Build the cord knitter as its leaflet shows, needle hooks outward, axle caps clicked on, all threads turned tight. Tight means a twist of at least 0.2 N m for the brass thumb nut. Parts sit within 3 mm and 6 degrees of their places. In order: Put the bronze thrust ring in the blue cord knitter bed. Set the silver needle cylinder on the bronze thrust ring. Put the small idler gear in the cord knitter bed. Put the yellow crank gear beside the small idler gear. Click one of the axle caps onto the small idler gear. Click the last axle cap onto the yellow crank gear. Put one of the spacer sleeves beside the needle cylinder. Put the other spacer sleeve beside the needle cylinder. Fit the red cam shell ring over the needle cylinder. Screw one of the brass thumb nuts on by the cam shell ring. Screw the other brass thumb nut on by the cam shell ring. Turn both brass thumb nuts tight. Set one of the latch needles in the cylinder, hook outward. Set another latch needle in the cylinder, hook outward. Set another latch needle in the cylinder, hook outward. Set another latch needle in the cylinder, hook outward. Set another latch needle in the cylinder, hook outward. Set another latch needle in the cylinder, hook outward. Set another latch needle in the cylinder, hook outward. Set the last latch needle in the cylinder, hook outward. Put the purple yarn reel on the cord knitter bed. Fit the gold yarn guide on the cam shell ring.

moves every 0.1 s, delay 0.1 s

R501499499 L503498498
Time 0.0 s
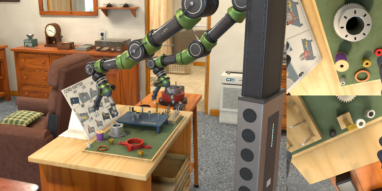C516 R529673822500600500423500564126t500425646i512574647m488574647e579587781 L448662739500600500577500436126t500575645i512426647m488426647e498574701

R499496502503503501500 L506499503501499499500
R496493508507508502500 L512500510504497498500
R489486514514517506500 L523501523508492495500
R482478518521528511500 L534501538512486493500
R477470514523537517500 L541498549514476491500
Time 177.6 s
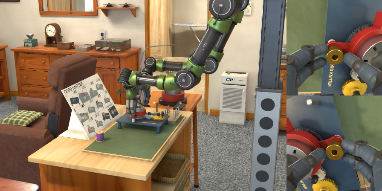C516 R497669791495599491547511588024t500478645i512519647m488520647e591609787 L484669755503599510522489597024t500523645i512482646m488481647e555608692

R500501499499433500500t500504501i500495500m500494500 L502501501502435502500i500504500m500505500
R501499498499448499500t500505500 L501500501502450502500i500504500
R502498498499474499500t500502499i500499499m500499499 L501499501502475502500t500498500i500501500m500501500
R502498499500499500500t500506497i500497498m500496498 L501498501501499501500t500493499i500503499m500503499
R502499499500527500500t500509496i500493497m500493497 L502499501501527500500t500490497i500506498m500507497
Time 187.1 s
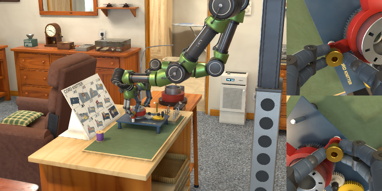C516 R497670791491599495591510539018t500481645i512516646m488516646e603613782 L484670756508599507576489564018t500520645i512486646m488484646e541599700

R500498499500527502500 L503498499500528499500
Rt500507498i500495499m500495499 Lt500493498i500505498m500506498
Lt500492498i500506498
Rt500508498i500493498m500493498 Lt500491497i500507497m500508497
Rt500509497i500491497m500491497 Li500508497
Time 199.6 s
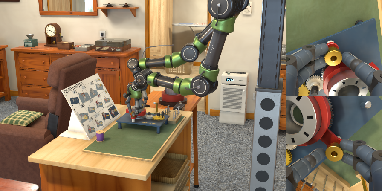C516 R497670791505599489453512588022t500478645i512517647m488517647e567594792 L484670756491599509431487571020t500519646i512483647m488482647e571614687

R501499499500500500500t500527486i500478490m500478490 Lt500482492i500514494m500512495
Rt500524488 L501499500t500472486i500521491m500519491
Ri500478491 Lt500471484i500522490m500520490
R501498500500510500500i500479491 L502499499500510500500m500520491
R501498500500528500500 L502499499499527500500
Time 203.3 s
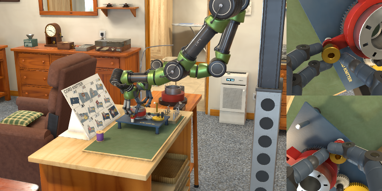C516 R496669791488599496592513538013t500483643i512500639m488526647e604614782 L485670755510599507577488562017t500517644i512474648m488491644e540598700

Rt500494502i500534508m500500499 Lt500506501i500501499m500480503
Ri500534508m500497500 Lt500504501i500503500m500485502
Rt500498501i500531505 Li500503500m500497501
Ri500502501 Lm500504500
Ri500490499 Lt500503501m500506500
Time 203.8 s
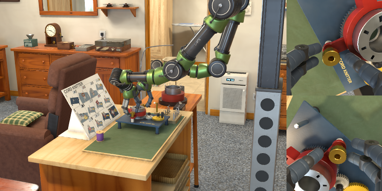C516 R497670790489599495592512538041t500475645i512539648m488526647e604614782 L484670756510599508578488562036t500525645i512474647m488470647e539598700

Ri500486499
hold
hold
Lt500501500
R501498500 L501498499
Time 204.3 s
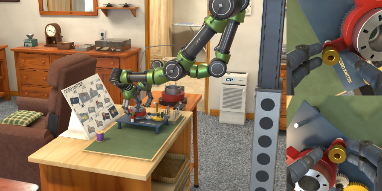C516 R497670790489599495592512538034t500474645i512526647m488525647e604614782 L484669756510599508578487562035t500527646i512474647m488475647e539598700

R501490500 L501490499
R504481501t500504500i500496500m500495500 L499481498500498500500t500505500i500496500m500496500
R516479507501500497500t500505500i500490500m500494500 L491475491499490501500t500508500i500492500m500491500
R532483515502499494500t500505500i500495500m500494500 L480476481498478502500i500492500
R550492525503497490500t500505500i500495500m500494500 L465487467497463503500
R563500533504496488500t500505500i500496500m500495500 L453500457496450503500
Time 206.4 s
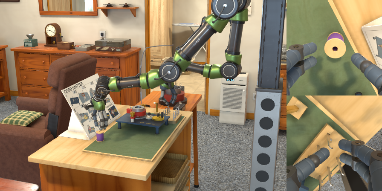C516 R538673812516599505588484545014t500484645i512515647m488515647e623617779 L441675720502600497442503582052t500535646i512466647m488466647e532596687

hold
R499502496504500499500
R498504494507500498500
R499507493507500498500
R500510496
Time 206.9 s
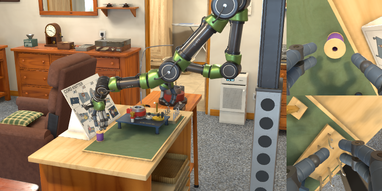C516 R538674811517598507588482544014t500484645i512515647m488515647e623617779 L441676720502600497442503582052t500535646i512466647m488466647e532596687

R501515499
R501518501
R501518501
R501516501500500500500
R501512501
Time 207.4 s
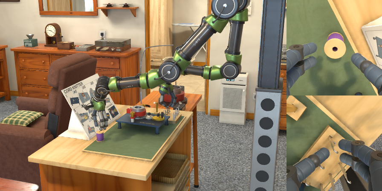C516 R537679811518598511588479543014t500484645i512515647m488515647e623617779 L441676720502600497442503582052t500535646i512466647m488466647e532596687

R501508501
hold
hold
hold
Rt500503500i500495500m500496500
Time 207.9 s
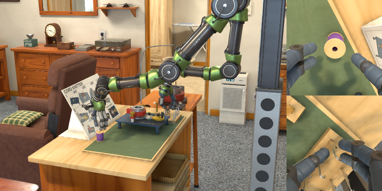C516 R537683811518598511588479543014t500484645i512515647m488515647e622616779 L441676720502600497442503582052t500535646i512466647m488466647e532596687

Rt500504500m500495500
Rt500504500i500494500m500495500
Rt500504501i500494500m500495500
Rt500504501i500494500m500495500
Rt500505500m500495500
Rt500502499i500498499m500499499
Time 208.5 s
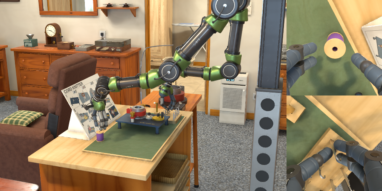C516 R537683811518598511588479543000t500490646i512506647m488508647e622616779 L441676720502600497442503582052t500535646i512466647m488466647e532596687

Rt500504498i500496498m500497499
Rt500504498
Rt500504498i500496498m500497499
hold
Ri500495498
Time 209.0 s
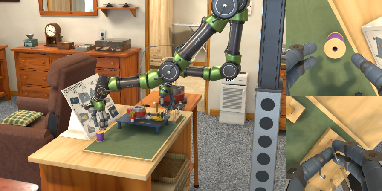C516 R538683811518598511588479543000t500493645i512505646m488504646e622616779 L441676720502600497442503582052t500535646i512466647m488466647e532596687

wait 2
R501496499
R501491499t500504499
R501485498
R501479498
R500472498
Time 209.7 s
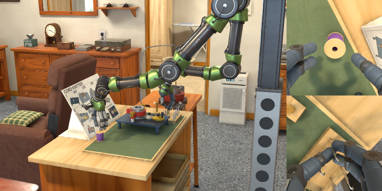C516 R538680811518598511588479543000t500493645i512505646m488504646e623617779 L441676720502600497442503582052t500535646i512466647m488466647e532596687

R499465497
R492455491500501500500
R483447482500502500500
R470450468499503500500
R459458456499504500500
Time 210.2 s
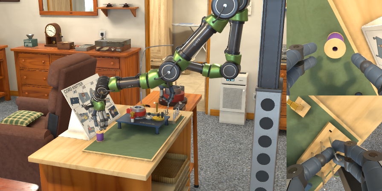C516 R535667808518598511588479543000t500493645i512505646m488504646e621616779 L441675720502600497442503582052t500535646i512466647m488466647e531596687

R452469447499504500500
R447476443498504500500
R446480441498504501500
R445482441498505501500
R447482441498505501500
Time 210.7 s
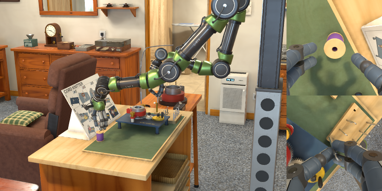C516 R517654790519598509590479539000t500493645i512505646m488504646e607614780 L441676720502600497442503582052t500535646i512466647m488466647e532596687

R450484444498505501500
R460494455
R472503469
R485507483500501501500
hold
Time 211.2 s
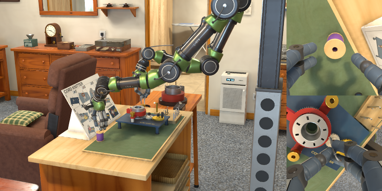C516 R498651770519598506592480534000t500493645i512505646m488504646e589609775 L441676720502600497442503582052t500535646i512466647m488466647e532596687

hold
hold
hold
R501504500
R501507500
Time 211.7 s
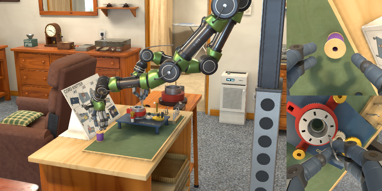C516 R497652768518598506592481533000t500493645i512505646m488504646e588608775 L441676720502600497442503582052t500535646i512466647m488466647e532596687

R502509500
R502508500
R502507500
R501507500
hold
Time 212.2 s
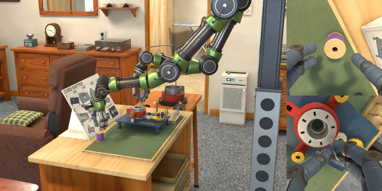C516 R497655768518598506592481533000t500493645i512505646m488504646e589609775 L441676720502600497442503582052t500535646i512466647m488466647e532596687

hold
hold
hold
R502504500500496500500
R502509501500492500500
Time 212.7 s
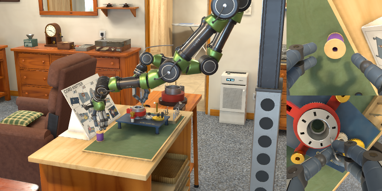C516 R497656768518598506592481534000t500493645i512505646m488504646e589609775 L441676720502600497442503582052t500535646i512466647m488466647e532596687

R503513501500488500500
R503514501499487501500
R502511501
R502508500
R501504499500498500500
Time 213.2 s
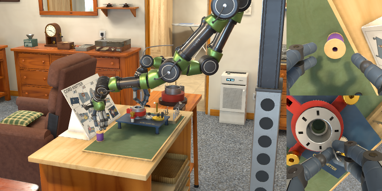C516 R497661769517598508587481546000t500493645i512505647m488504646e590609776 L441676720502600497442503582052t500535646i512466647m488466647e532596687

R500502498t500502499
Rt500501500i500498500
Rt500499500i500501500m500501500
Rt500498500i500502500m500503500
Rt500496500i500503499m500504500
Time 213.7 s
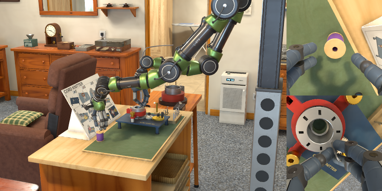C516 R497662768517598508586481547000t500493645i512507647m488505646e589609775 L441676720502600497442503582052t500535646i512466647m488466647e532596687

Rt500495500i500504499m500505500
Rt500494500i500507499m500507500
Rm500506501
Ri500503500
Ri500501501
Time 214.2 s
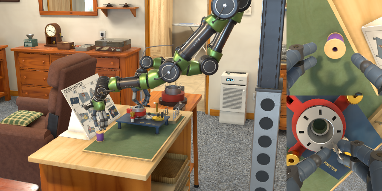C516 R497662768517598508586481547011t500486645i512514646m488513646e589609775 L441676720502600497442503582052t500535646i512466647m488466647e532596687

hold
hold
hold
hold
R501493500m500501500
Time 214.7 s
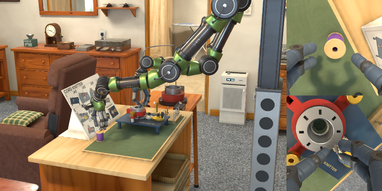C516 R497662768517598508586481547011t500485645i512514647m488513646e589609775 L441676720502600497442503582052t500535646i512466647m488466647e532596687

R501485500
R501474501
R503465502t500498500i500501499m500501500
R511458510500501500500
R522458519i500501500
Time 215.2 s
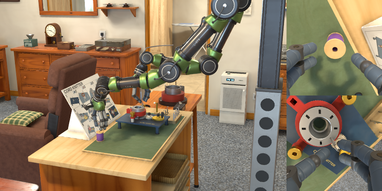C516 R497652768517598508587481547013t500484645i512515646m488514646e589609775 L441676720502600497442503582052t500535646i512466647m488466647e532596687

R535479532499501500500
R545504541
R552527548498501500500
R554537550
R554541550499501500500
